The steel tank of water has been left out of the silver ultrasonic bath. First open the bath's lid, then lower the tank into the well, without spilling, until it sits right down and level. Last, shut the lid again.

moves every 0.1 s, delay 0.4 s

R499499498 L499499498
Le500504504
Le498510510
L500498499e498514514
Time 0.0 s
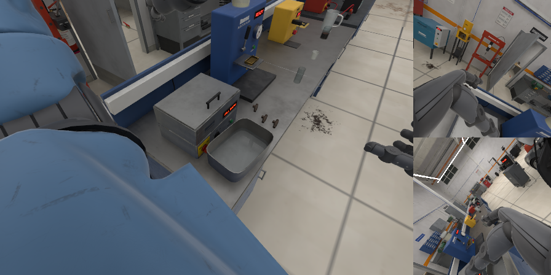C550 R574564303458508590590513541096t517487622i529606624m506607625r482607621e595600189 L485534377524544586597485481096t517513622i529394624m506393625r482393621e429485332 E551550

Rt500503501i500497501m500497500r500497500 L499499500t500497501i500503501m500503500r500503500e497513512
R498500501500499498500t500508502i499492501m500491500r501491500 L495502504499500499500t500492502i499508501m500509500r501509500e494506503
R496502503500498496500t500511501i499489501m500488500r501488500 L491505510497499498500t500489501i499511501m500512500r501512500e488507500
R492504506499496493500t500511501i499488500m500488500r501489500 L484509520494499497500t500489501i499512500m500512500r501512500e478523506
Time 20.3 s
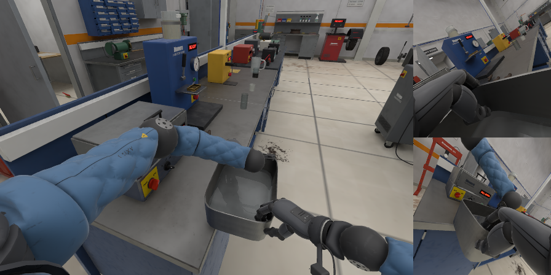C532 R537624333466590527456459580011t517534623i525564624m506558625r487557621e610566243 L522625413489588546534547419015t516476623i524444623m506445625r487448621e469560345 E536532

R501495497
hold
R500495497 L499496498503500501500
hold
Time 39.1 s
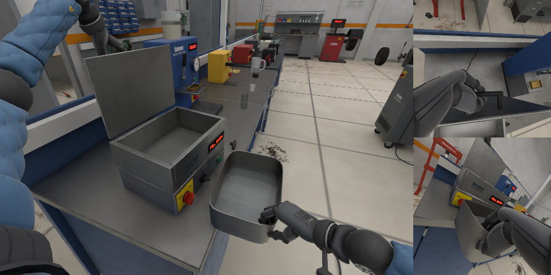C532 R540626332466590527456459580011t517533623i525564625m506558625r487556621e611565243 L433534427572556540568431475000t519449619i525437626m506454622r487445620e404531335 E536532

Lt498527504i502484498m500473502r499487501
Lt499520503i501486499m500483502r499489501
Lt499513501i500496500m500491501r499491500
Lt499509501i500504501m500498501
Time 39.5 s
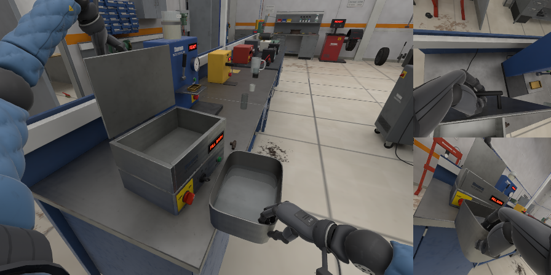C532 R540626332466590527456459580011t517533623i525564624m506558625r487556621e611565243 L433534428572556540568431475000t519455620i525433625m506447622r486439620e405531335 E536532

Lt499507500i499506501r500498500
L501499497
Lt500504500
Lt500502500
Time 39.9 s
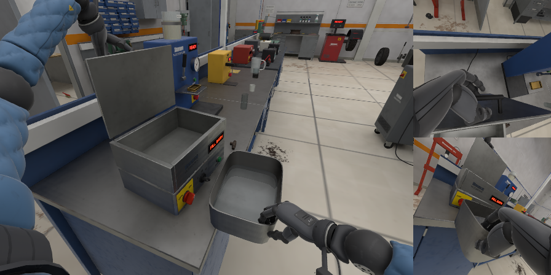C532 R540626333466590527456459580011t517533623i525564624m506558625r487556621e611565243 L433534428572557540568431476039t517479623i527420624m506425624r485426621e405531336 E536532

hold
Lt501500500
L498495497t500499500
L494491495t500498500
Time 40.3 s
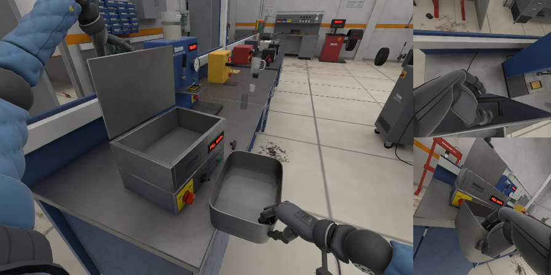C532 R540626333466590527456459580011t517533623i525564624m506558625r487556621e611565243 L433534428572557540568431476042t517484624i526425625m506425624r485425621e405531336 E536532

L490484493t500497500
L486476491500500499500
L491470490501501502500
L503467490504503508500
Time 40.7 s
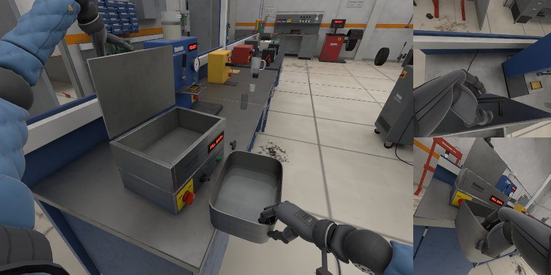C532 R540626333466590527456459580011t517533623i525564624m506558625r487556621e611565243 L432533428572557540568431476042t517484624i526425625m506425624r485425621e405531336 E536532

L516469492507505512500
L525474493508506514500
L530480491508506515500
L535484485508505514500
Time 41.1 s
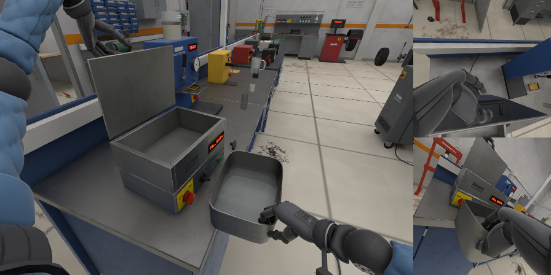C532 R540626333466590527456459580011t517533623i525564624m506558625r487556621e611565243 L428523425571558539569433474040t517482624i526425625m506425624r485425621e406526335 E536532

L538492477506504511500
L538503469504503507500
L535513464502502504500e491507498
L531520463500502502500
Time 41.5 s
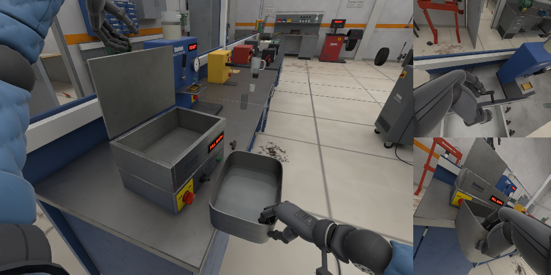C532 R539626333466590527456459580011t517533623i525564624m506558625r487556621e611565243 L439514422561568541579453461040t517482624i526425625m506425624r485425621e410522336 E536532

L528526464498501502500
L526532466497501502500
L524536468497502503500
L521538470497502504500
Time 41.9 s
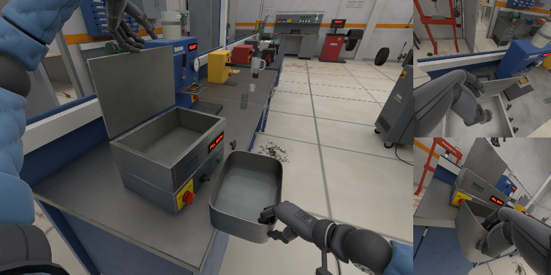C532 R539625333466590527456459580011t517533623i525564624m506558625r487556621e611565244 L455517409555572543582464455040t517482624i526425625m506425624r485425621e407524335 E536532

L519539472496502504500
L518539472496502504500
L518540472496501505500
L519540473497502505500
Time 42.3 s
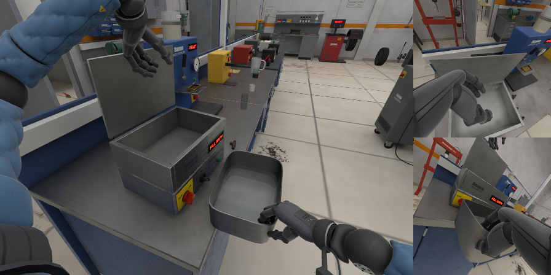C532 R539625333466590527456459580011t517533623i525564624m506558625r487556621e611565244 L466532395552575540583467455040t517482624i526425625m506425624r485425621e403529335 E536532

L519540473497502505500e509503506
L519539473497502505500
L518537473497502505500
L516535475497502504500
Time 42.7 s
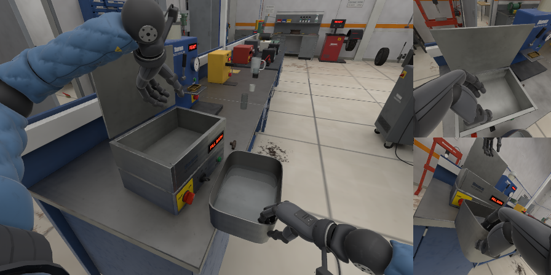C532 R539625333466590527456459580011t517533623i525564624m506558625r487556621e611565244 L474551383548581535584470455040t517482624i526425625m506425624r485425621e403534335 E536532

L513528480497501503500
L509518487498501502500
L504509492
L501502496500500501500
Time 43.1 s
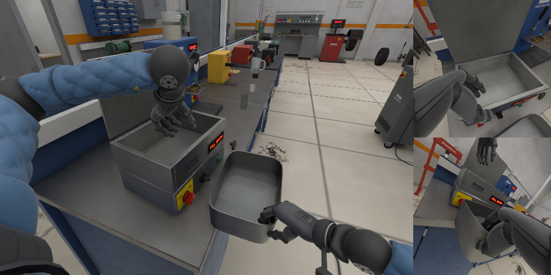C532 R539626333466590527456459580011t517533623i525564624m506558625r487556621e611565244 L482569372542585531585475453040t517482624i526425625m506425624r485425621e407536339 E536532

hold
hold
L500498498
hold
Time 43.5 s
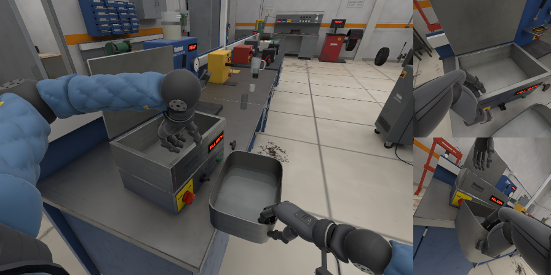C532 R539626333466590527456459580011t517533623i525564624m506558625r487556621e611565244 L485577367540587528585476453040t517482624i526425625m506425624r485425621e411538341 E536532

L498496501
L494493504501500501500
L489488509503500502500
L485482514504500503500
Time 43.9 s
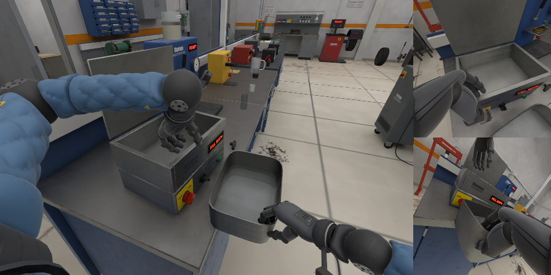C532 R539626333466590527456459580011t517533623i525564624m506558625r487556621e611565244 L485577367540587529585476453040t517482624i526425625m506425624r485425621e412538341 E536532

L480477520505500504500
L475473525507500505500
L472471527508501506500
L472470527508500506500
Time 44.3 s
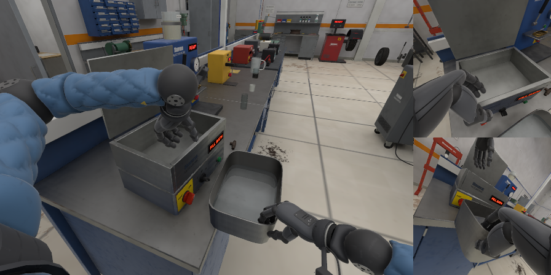C532 R539626333466590527456459580011t517533623i525564624m506558625r487556621e611565244 L481573371538587531586480452040t517482624i526425625m506425624r485425621e410537340 E536532

L472469528508500506500e491495493
L472469528508500506500
L472470527508500506500
L473472526507500506500
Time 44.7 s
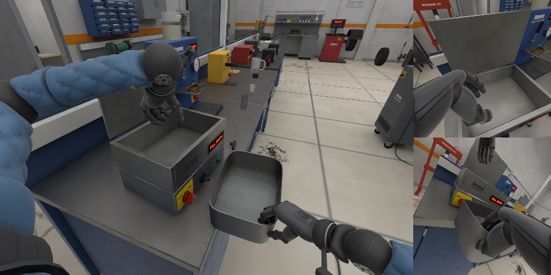C532 R539626333466590527456459580011t517533623i525564624m506558625r487556621e611565244 L470562383531587539586491450040t517482624i526425625m506425624r485425621e404537337 E536532

L476476522506500504500
L481481518505500503500
L485487514
L487492510
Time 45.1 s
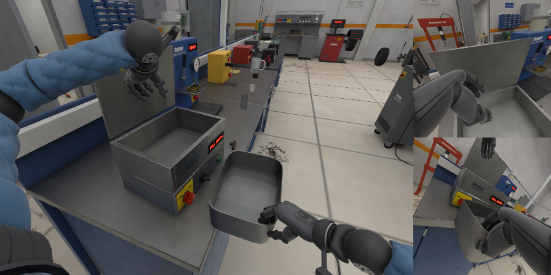C532 R539626333466590527456459580011t517533623i525564624m506558625r487556621e611565244 L458549396524584548586505450040t517482624i526425625m506425624r485425621e400536334 E536532

L488495507
L489497505
L490498504
L491499504
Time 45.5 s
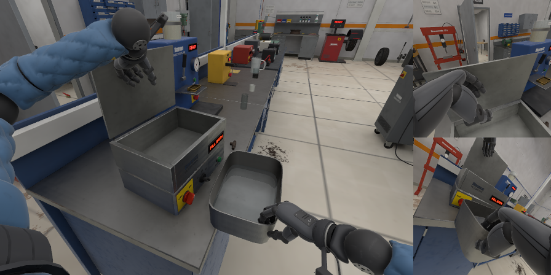C532 R539626333466590527456459580011t517533623i525564624m506558625r487556621e611565244 L449542405520583552586510450040t517482624i526425625m506425624r485425621e398536332 E536532

L492499503
L493498502
L496498500
hold
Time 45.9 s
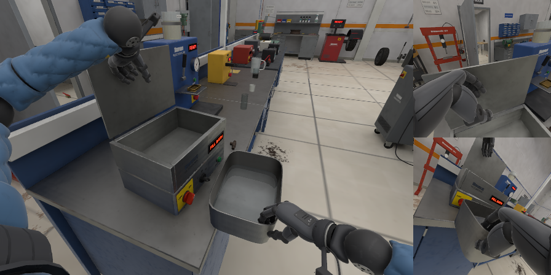C532 R539626333466590527456459580011t517533623i525564624m506558625r487556621e611565244 L444542408520583553586511450040t517482624i526425625m506425624r485425621e396537331 E536532

L500498498m500499500
Rt502531486i499484494r500498500
hold
hold
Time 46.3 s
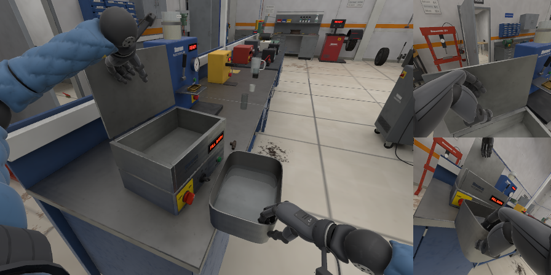C532 R539626333466590527456459580011t517533623i525564624m506558625r487556622e611565244 L442542409520582553586511450040t517481624i526425625m506425624r485425621e395538330 E536532

Ri499484494r499501500 L500497498
Ri499484494r499502500
L499497498
Rt500530486i499484494r500495498
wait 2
L504499495
L510501491
Rt501531486i499484494r500498499 L520504484
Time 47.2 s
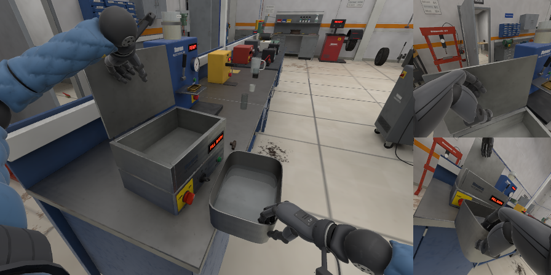C532 R539626333466590527456459580011t517533623i525564624m506558625r487556621e611565244 L442542409520582553586511450040t517481624i526425625m506425624r485425621e395538330 E536532

L527508478499500499500
L530513473497500498500m500501500
L530519471496500497500e510494506
L527524471494500495500e508496505
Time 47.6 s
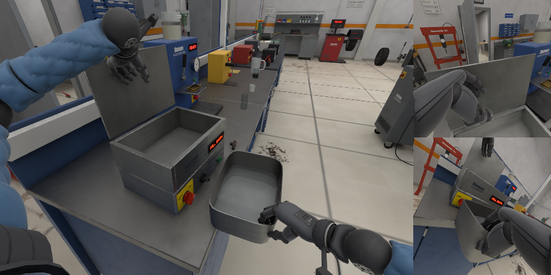C532 R539626333466590527456459580011t517533623i525563624m506557625r487555621e611565244 L445542407520582553586511450040t517481624i526425625m506425624r485425621e396537330 E536532

L525527470493501494500
L525530470492501494500
L524530470491500494500
L524530470491500494500
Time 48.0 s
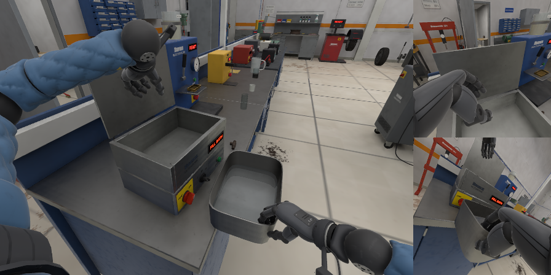C532 R539626333466590527456459580011t517533623i525563624m506557625r487555621e611565244 L458550396523584549587505450039t517481624i526425625m506425624r485425621e399536333 E536532

L524530471492501494500
L522527473492501494500
L519523476493500494500
L513516482495500496500
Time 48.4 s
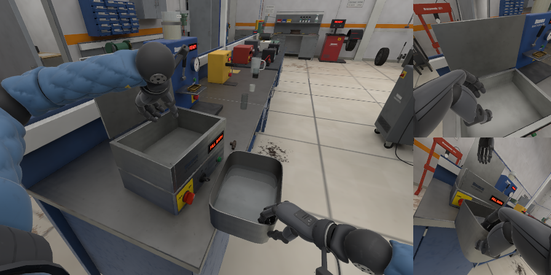C532 R539626333466590527456459580011t517533623i525563624m506557625r487555621e611565244 L469564383532587539586491450039t517481624i526425625m506425624r485425621e401537335 E536532

L508509488497501498500
L504503494
hold
hold
